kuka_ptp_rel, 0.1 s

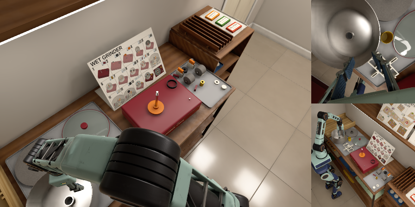R joints -34 31 -6 104 4 46 -34, 450 241 159, -1 -1 -100, 88 -48 0, 60. Torso joints 397. Base. Camera 160 159 926, 36 -40 -84, -70 -72 4

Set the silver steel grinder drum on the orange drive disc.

PTP_REL {A1 -1.33, A2 3.20, A3 0.43, A4 -2.59, A5 -0.12, A6 -0.61, A7 1.45}
